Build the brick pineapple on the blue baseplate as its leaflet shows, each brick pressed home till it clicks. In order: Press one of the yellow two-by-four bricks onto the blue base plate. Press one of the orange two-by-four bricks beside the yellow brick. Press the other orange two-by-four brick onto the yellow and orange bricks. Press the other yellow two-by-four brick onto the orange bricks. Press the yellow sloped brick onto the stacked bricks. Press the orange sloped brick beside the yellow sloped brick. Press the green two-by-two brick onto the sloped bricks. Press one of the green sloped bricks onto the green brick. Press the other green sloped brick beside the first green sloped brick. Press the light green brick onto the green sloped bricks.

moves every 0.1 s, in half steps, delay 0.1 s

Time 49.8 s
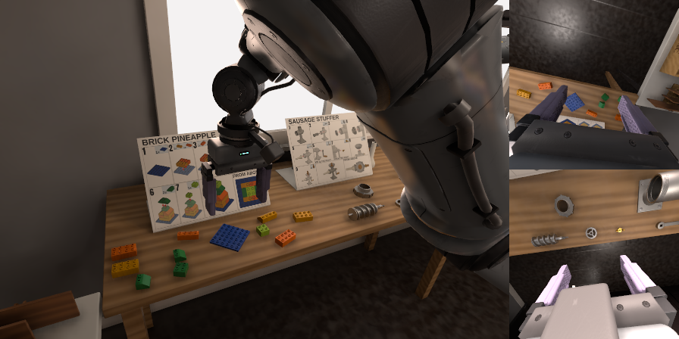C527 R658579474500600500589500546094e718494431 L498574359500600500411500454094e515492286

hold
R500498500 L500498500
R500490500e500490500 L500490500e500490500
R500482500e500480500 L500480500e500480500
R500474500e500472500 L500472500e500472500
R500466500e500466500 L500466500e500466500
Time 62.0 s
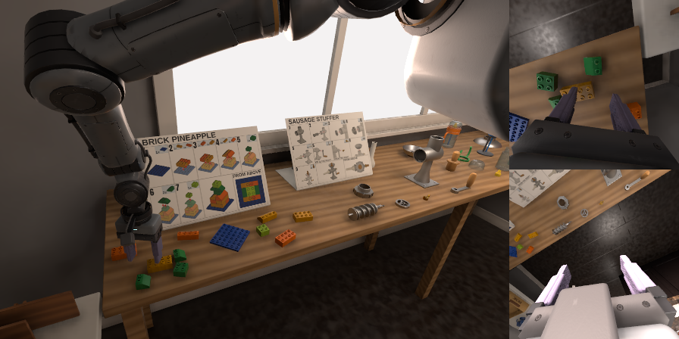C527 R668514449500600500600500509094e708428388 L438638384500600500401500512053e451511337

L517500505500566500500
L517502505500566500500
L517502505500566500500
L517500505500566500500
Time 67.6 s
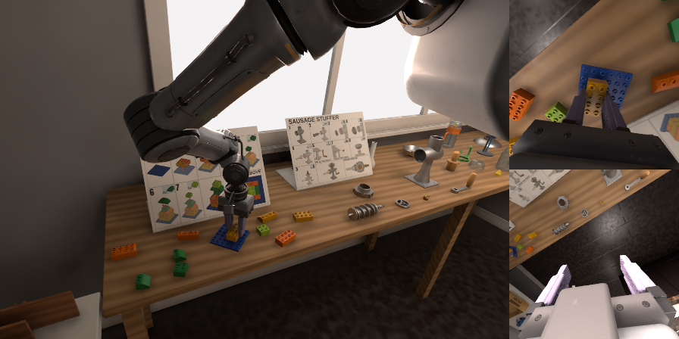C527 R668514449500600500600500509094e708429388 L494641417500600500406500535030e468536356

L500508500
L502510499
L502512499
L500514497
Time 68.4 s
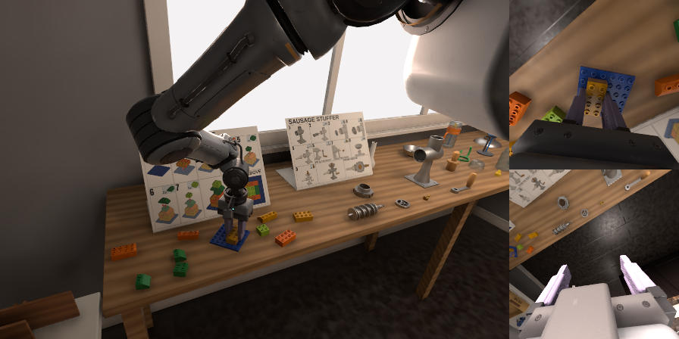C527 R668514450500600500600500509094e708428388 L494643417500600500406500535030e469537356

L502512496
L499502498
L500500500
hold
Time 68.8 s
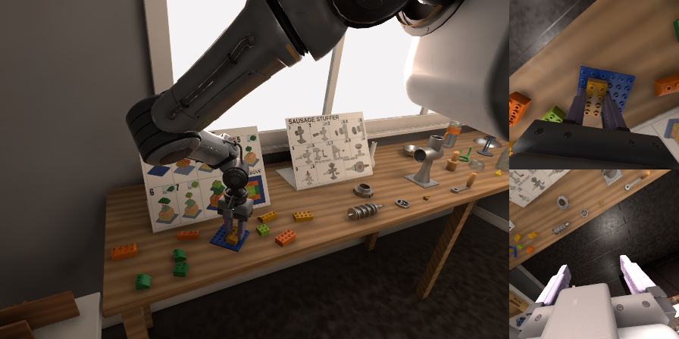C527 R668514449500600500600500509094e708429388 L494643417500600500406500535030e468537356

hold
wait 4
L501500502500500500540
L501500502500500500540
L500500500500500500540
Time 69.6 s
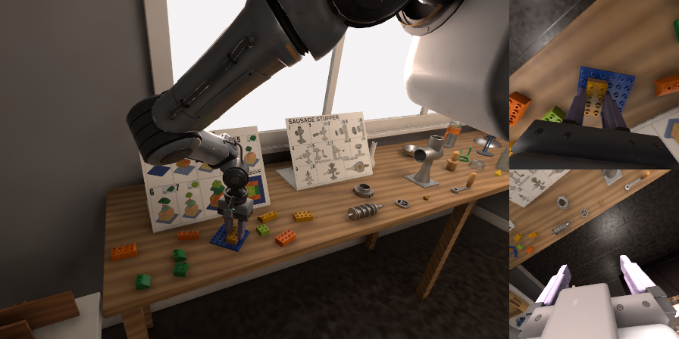C527 R668514449500600500600500509094e708428388 L494643417500600500406500534030e469537356

L500500500500500500540
L500500500500500500540
L500500500500500500536
hold
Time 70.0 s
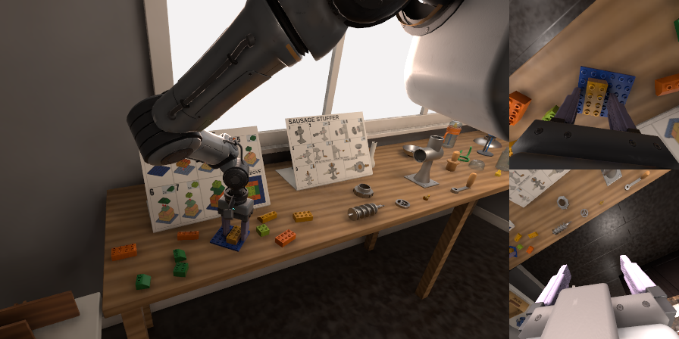C527 R668514449500600500600500509094e708428388 L494643417500600500406500534057e469537356

hold
hold
hold
L500490500
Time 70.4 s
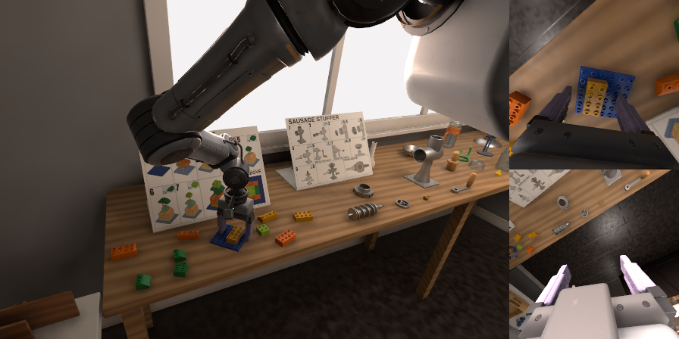C527 R668514449500600500600500509094e708428388 L494643417500600500406500534079e469537356

L502470499500502500500
L514462502500520500500
L534472501500550500500
L551486503500570500500
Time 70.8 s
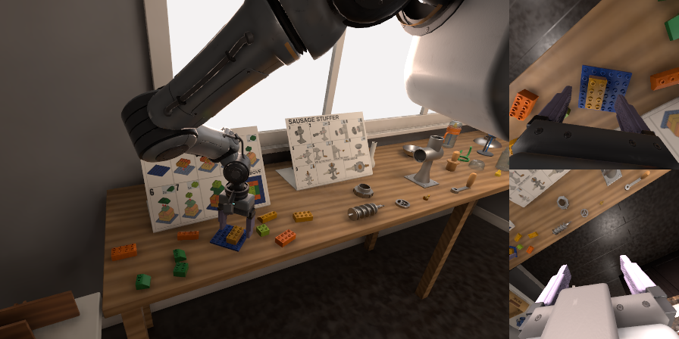C527 R668514449500600500600500509094e708428388 L495638417500600500409500540079e467536356

L554496503500576500500
L554502503500576500500
L554502503500576500500
L554502503500576500500
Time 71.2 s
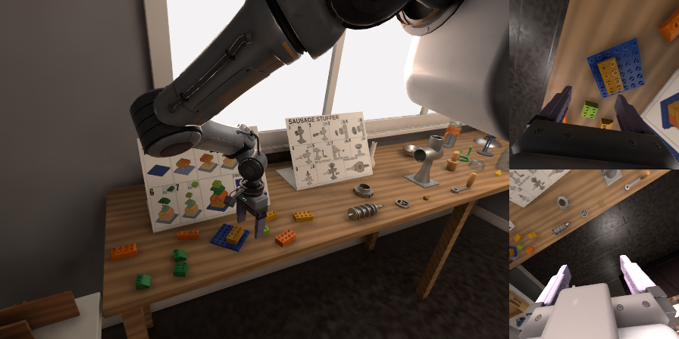C527 R668514449500600500600500509094e708428388 L507636417500600500444500583079e469536361

L551504503500576500500
L552504502500576500500
L551502503500574500500
L551502503500574500500
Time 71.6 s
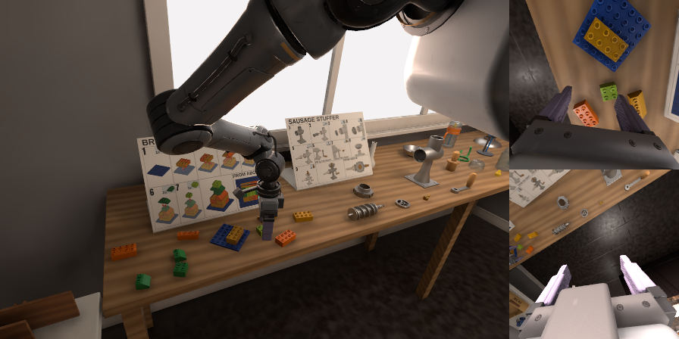C527 R668514449500600500600500509094e708428388 L519637418500600500500500600079e473537367

L552502502500576500500
L548502503500570500500
L538502503500556500500
L527502502500540500500
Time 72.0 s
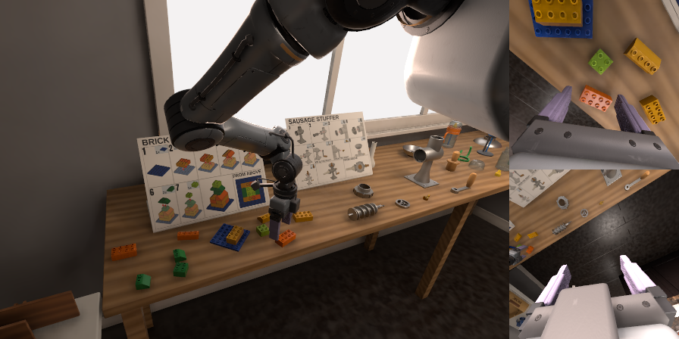C527 R668514449500600500600500509094e708428388 L530637418500600500554500584079e478538374

L518500501500526500500
L510500500500514500500
L506500501500506500500
L503500500
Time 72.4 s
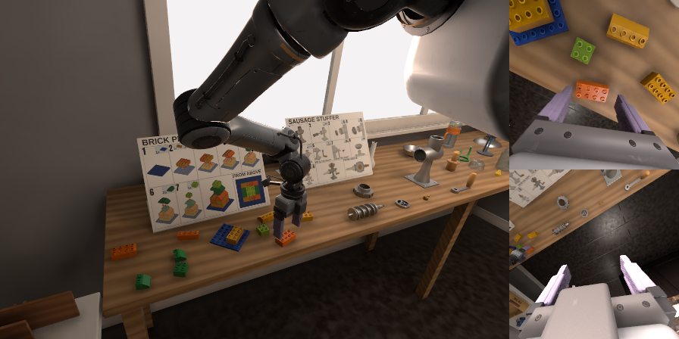C527 R668514449500600500600500509094e708428388 L535638419500600500571500570079e480539377

hold
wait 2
L496506495500502500500
L494512492
L495526494
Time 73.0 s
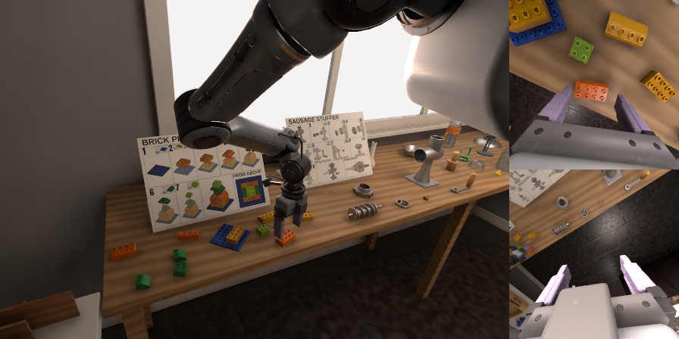C527 R668514449500600500600500509094e708428388 L535638418500600500572500569079e480539377

L499536498
L502528499
L500514500
hold
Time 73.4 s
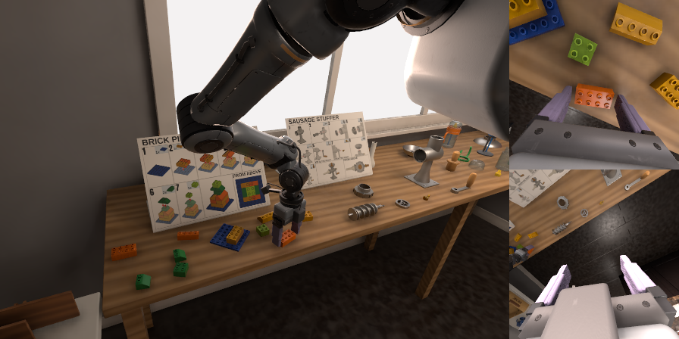C527 R668514449500600500600500509094e708429388 L534644417500600500573500569079e481540376

hold
hold
L500500500500500500460
L500500500500500500460
L500500500500500500460
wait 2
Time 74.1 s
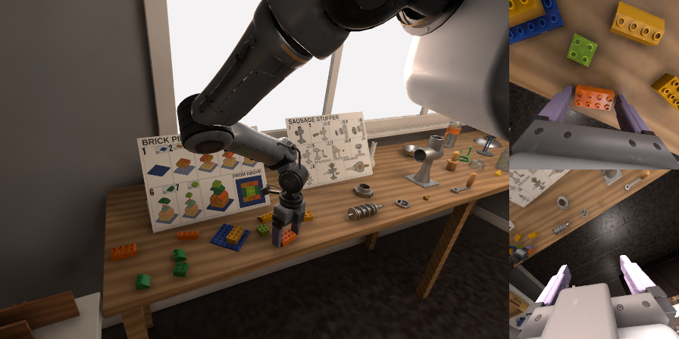C527 R668514449500600500600500509094e708429388 L534645417500600500573500569072e482541376

L500500500500500500460
L500500500500500500490
L500500500500500500490
L500490500500500500490
L497472500e488486507
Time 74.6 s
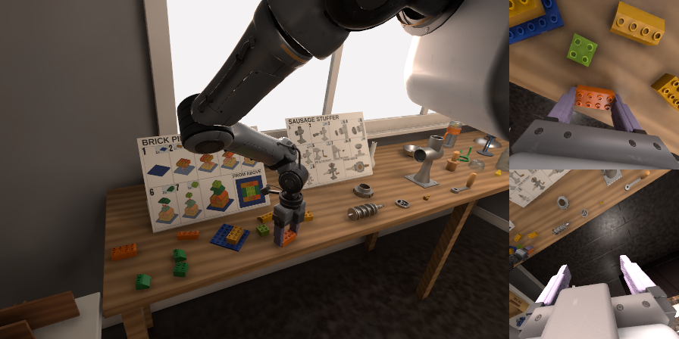C527 R668514449500600500600500509094e708429388 L534645417500600500573500569062e482541376

L478462502500494500500
L448464503500486500500
L424472502499480498500
L414482502499476498500
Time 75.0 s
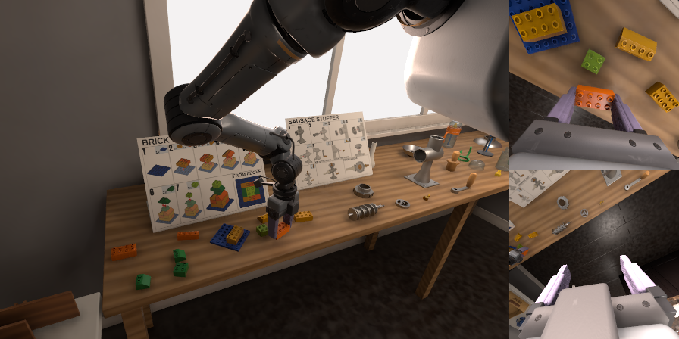C527 R668514449500600500600500509094e708429387 L526637418500600501567500574062e476536375

L411490504500474500500
L410494503500476500500
L408496504500476500500
L410500503498476501500
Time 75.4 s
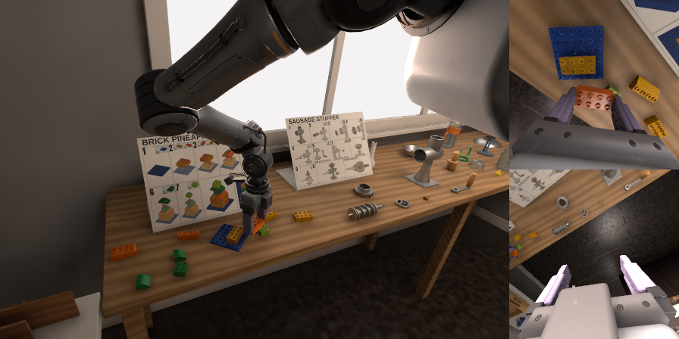C527 R668514449500600500600500509094e708429387 L506635419501600500552500585062e467530368

L418500504500478500500
L434500504501480502500
L450500502501486502500
L469500499500492500500
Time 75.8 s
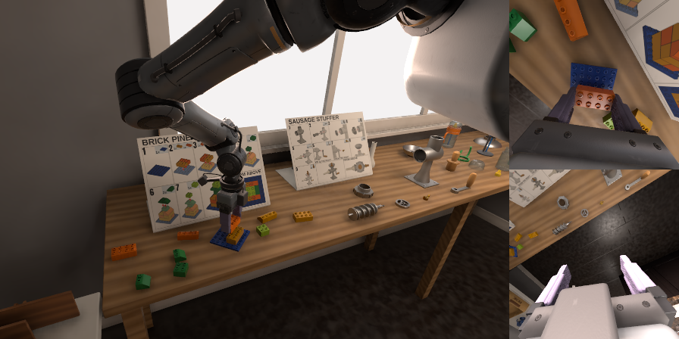C527 R668514449500600500600500509094e708429387 L490635419500600500538500593062e462525364

L483500501500496500500
L493500501500498500500
hold
hold
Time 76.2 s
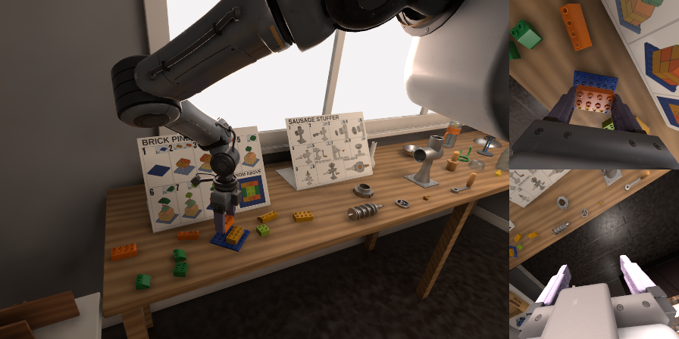C527 R668514449500600500600500509094e708429387 L486635419500600500535500594062e461524363

hold
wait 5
L501512502
L501522502
L503524500
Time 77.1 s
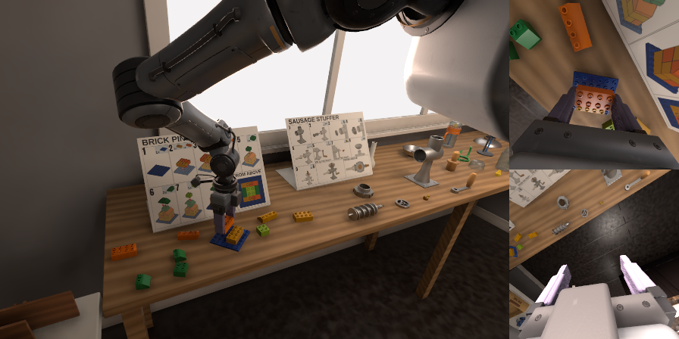C527 R668514449500600500600500509094e708429388 L486636420500600500535500594062e461525363

L502522499
L502518499
L503514500
L503510500
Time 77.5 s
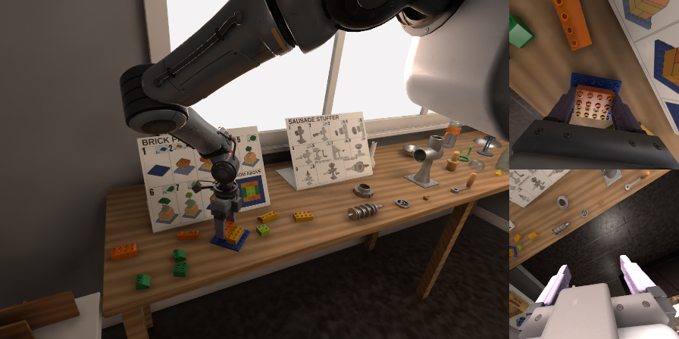C527 R668514449500600500600500509094e708429388 L487641419500600500535500594062e463527364

L502508499
L500510500500498500500
L500514500
L502520496
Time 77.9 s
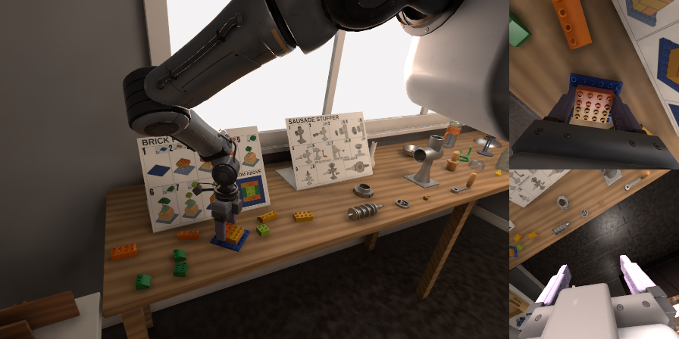C527 R668514449500600500600500509094e708429388 L487642419500600500535500594062e464528364

L504526492
L504526492
L504522492
L502512496
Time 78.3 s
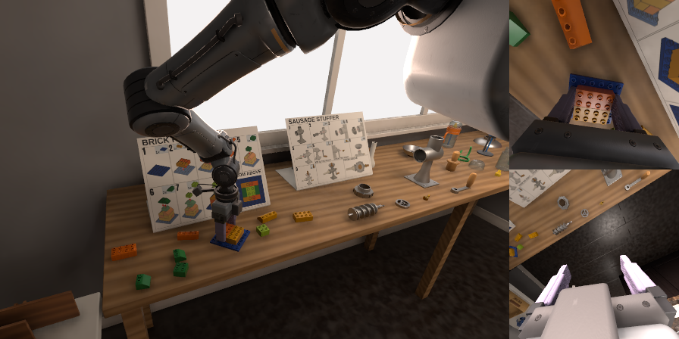C527 R668514450500600500600500509094e708429388 L487643419500600500534500594062e464529364

L500502500
hold
L498500501
hold
hold
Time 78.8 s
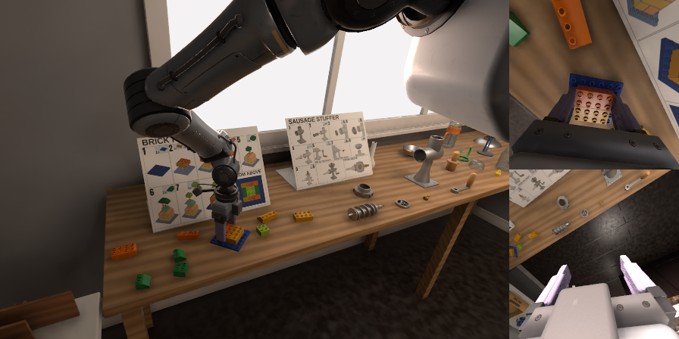C527 R668514449500600500600500509094e708429387 L487643419500600500534500594062e464529364

L500500500500500500517
hold
hold
hold
hold
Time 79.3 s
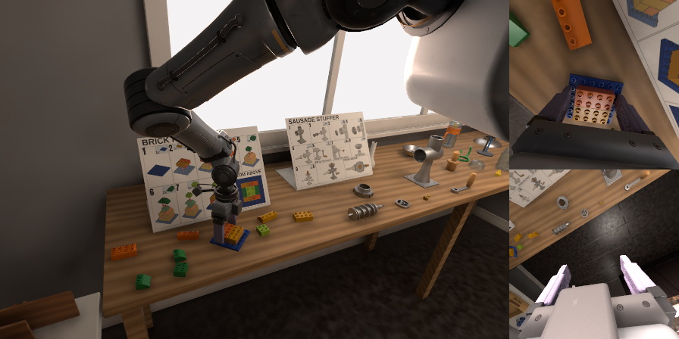C527 R668514449500600500600500509094e708429387 L487643419500600500534500594079e464529364

L500486500
L497468500500502500500
L470464491500510500500
L437474479500522500500
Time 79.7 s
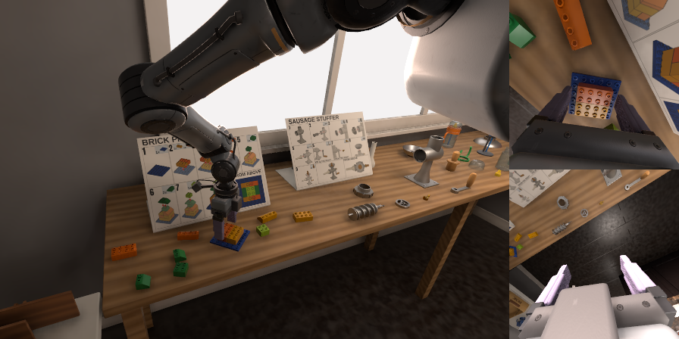C527 R668514449500600500600500509094e708429387 L486639419500600501536499593079e463527363

L415486471500528500500
L409498470499530498500
L409502470500532500500
L409502470500532500500
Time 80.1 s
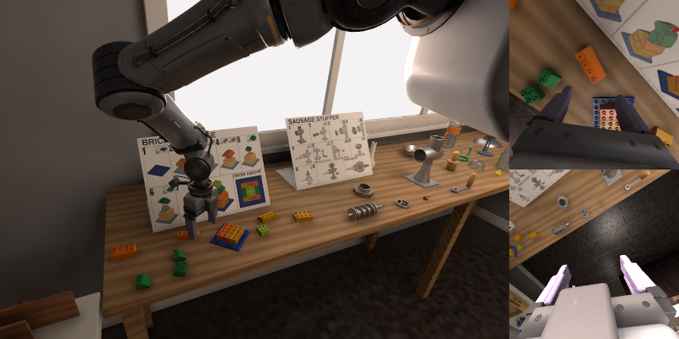C527 R668514449500600500600500509094e708429387 L467636413500600500555500583079e457520358

L408504468500530500500
L409502470500530500500
L409502470500530500500
L408502471500532500500
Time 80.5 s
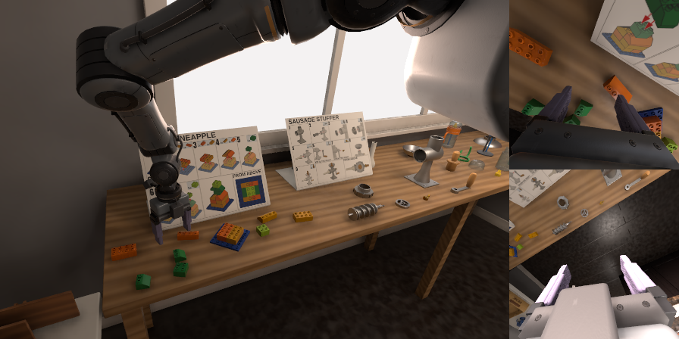C527 R668514449500600500600500509094e708429387 L447637406500600500573500568079e454515354

L409502470500532500500
L412502470500530500500
L423502474501526502500
L438502480501522502500
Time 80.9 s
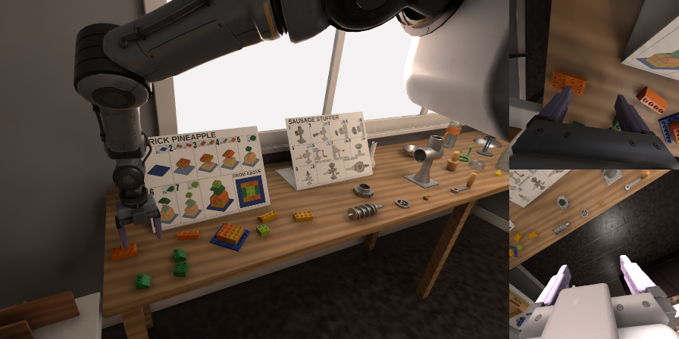C527 R668514449500600500600500509094e708429387 L427637400500600500587500549079e453514354

L458502485500516500500
L473500491500510500500
L485500494
L493502498
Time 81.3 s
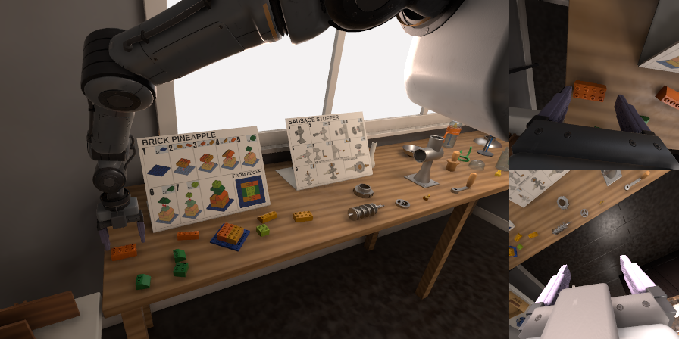C527 R668514449500600500600500509094e708429387 L418637397500600500592499539079e454516356

hold
hold
hold
L496504495
L495512491
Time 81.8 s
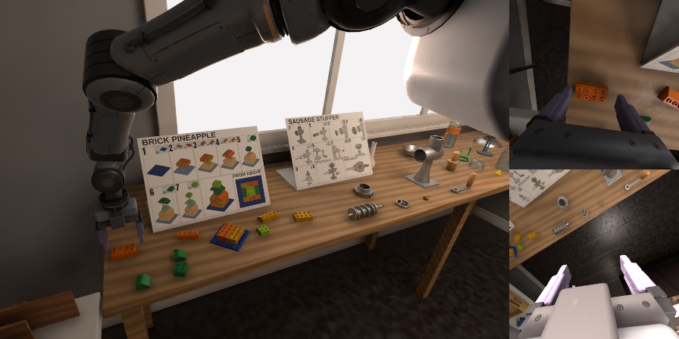C527 R668514449500600500600500509094e708429387 L418638397500600500592500539079e455516357

L498528494
L499536498
L501528502
L500512500
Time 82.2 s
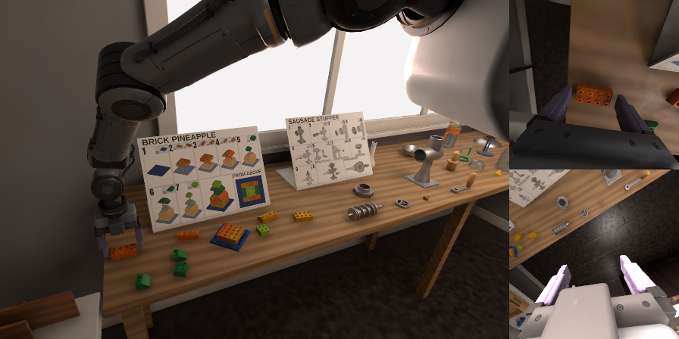C527 R668514449500600500600500509094e708429388 L417643396500600500592499539079e458521360

hold
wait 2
L500500500500500500460
L500500500500500500460
L500502500500500500460
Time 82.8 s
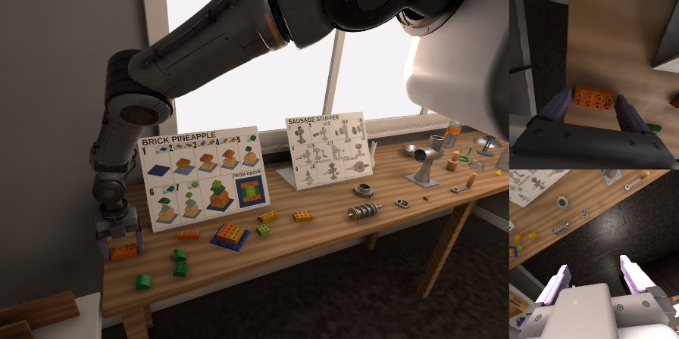C527 R668514449500600500600500509094e708429387 L417645396500600500592500539079e459523361

L500500500500500500460
L500500500500500500460
L500500500500500500490
L501490502500500500490
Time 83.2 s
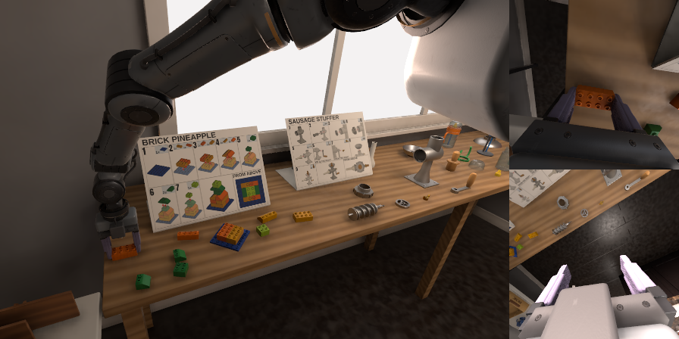C527 R668514449500600500600500509094e708429387 L417645395500600500592500540062e459523361

L501472502500500500490
L519464505500508500500
L557468513500518500500
L586480521500524500500
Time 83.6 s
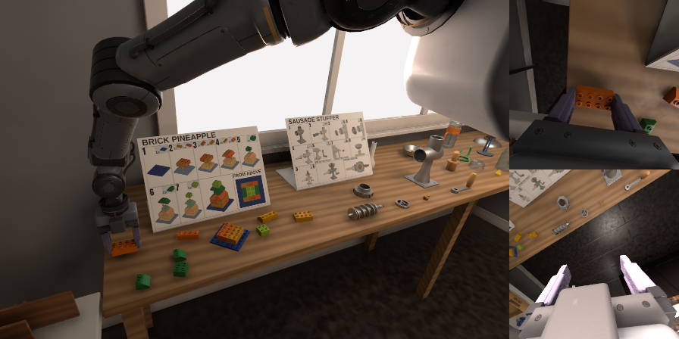C527 R668514449500600500600500509094e708429387 L419640396500600500593500537062e455517357

L594488525500528500500
L595492526499530498500
L595494526499528498500
L595496526500528500500e501498514
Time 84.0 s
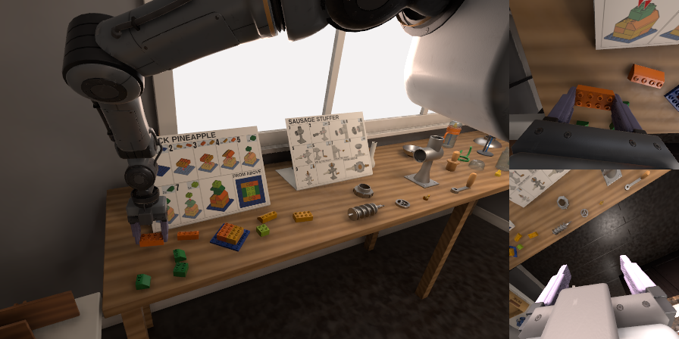C527 R668514449500600500600500509094e708429387 L439636401500600500599500517062e452511353

L594496525500528500500
L594496525500528497500
L596496523499528498500
L596496523500528500500
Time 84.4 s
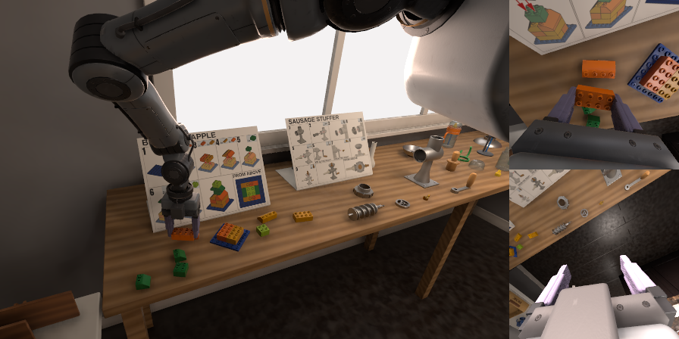C527 R668514449500600500600500509094e708429387 L460635407500600500600500495062e453512356

L594498525500528500500
L584500522500526500500
L570500521500522500500
L551500513499516498500
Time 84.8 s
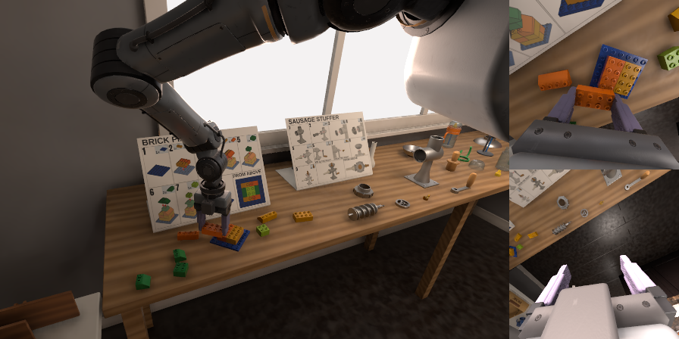C527 R668514449500600500600500509094e708429387 L481635412500600500597500474062e456516361

L532500508499510498500
L517500505
L510500503500502500500
hold
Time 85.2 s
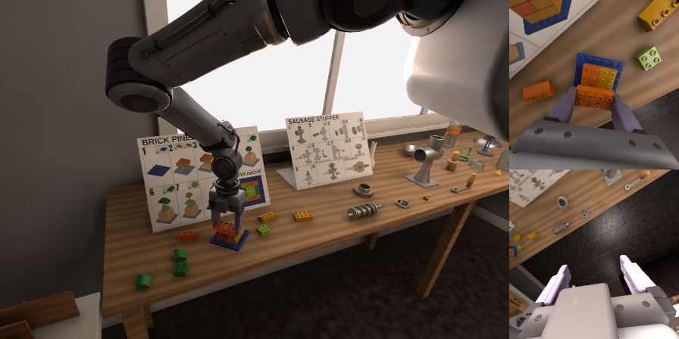C527 R668514449500600500600500509094e708429387 L489635414500600500594500466062e458519365

hold
hold
hold
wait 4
L500508500
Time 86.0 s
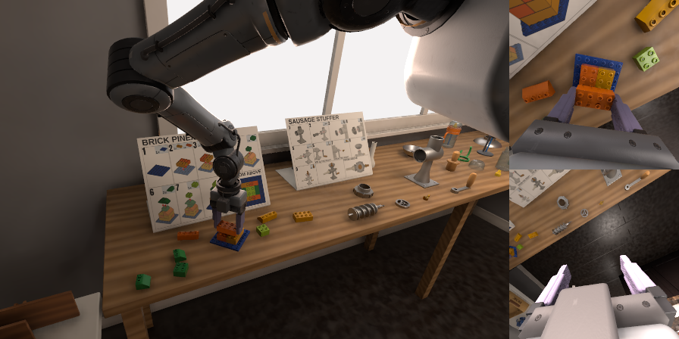C527 R668514449500600500600500509094e708429387 L489635414500600500594500466062e458519365

L498514501
L500512500
L500510500
L500512500
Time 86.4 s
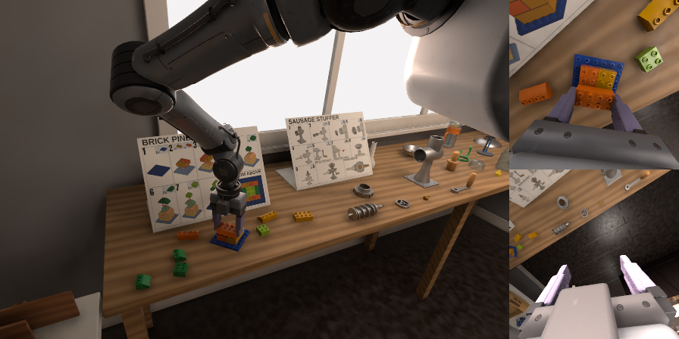C527 R668514449500600500600500509094e708429387 L489637414500600500594500466062e459520365

L502514499
L503520495
L504526492
L505526491
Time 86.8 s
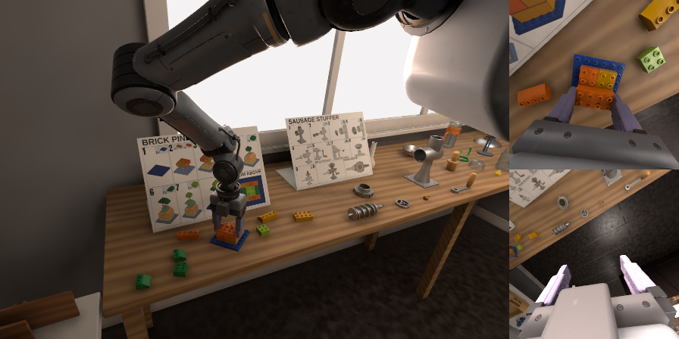C527 R668514449500600500600500509094e708429388 L489638414500600500594500466062e460520366

L504522492
L503512495500500500500
L502502499
L500500500
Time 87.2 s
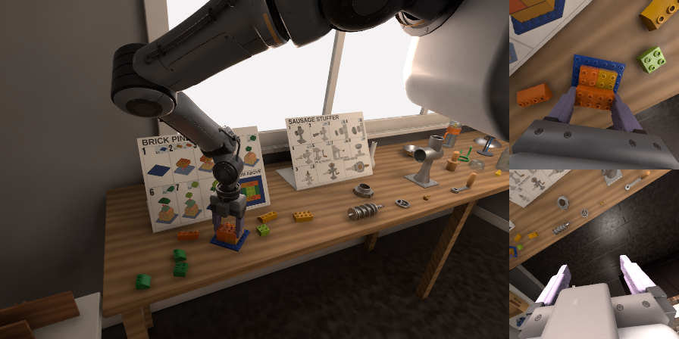C527 R668514449500600500600500509094e708429388 L489638414500600500594500466062e460521365

hold
hold
hold
L500500500500500500517
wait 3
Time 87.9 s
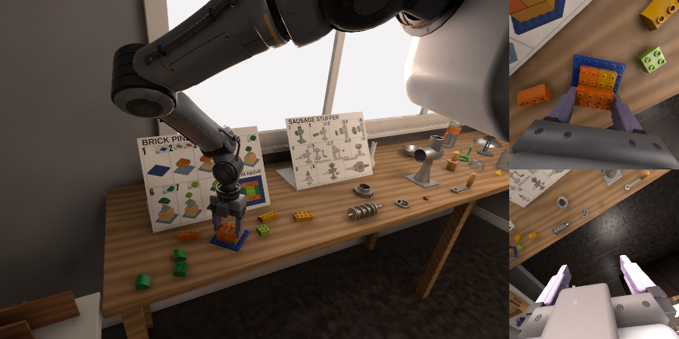C527 R668514449500600500600500509094e708429387 L489638414500600500594500466062e460521365

hold
hold
L501498502
L501482502
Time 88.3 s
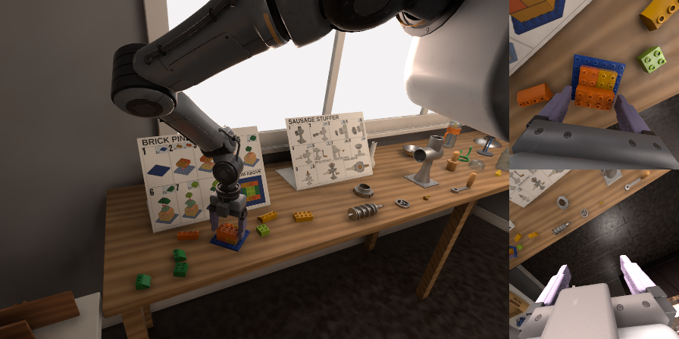C527 R668514449500600500600500509094e708429387 L489638414500600500594500466079e460521365

L507466505500498500500
L532468518500492500500
L563478531500484500500
L582492542500478500500
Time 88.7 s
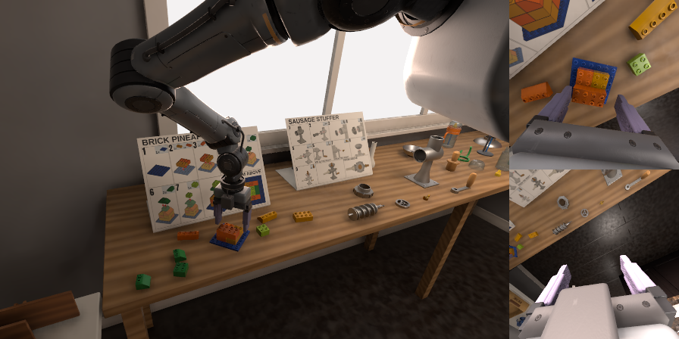C527 R668514449500600500600500509094e708429387 L494632417500600500595500470079e459519366

L583502543500478500500
L585508545500478500500
L585510545500476500500
L585510545500478500500
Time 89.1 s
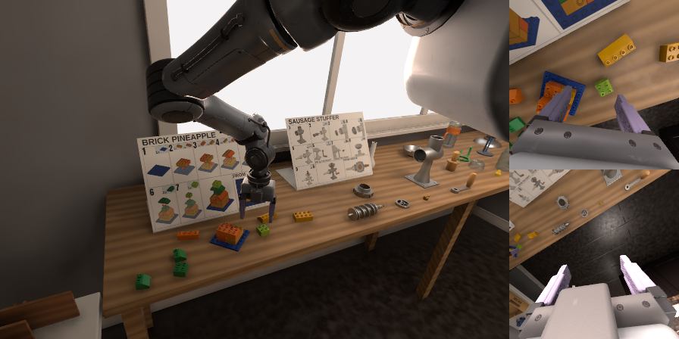C527 R668514449500600500600500509094e708429388 L513633427500600500599500487079e468526376

L585510542498478501500
L583510543500478500500
L583510543500478500500
L582510542500478500500
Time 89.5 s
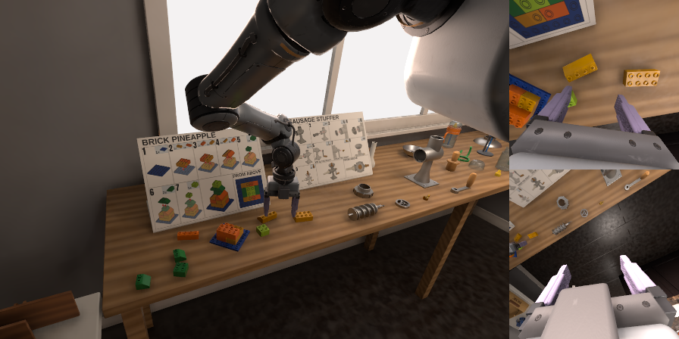C527 R668514449500600500600500509094e708429388 L532635436500600500600500504079e483533387

L582510542500478500500
L569508535501482502500
L554506529501486502500
L536504520500490500500
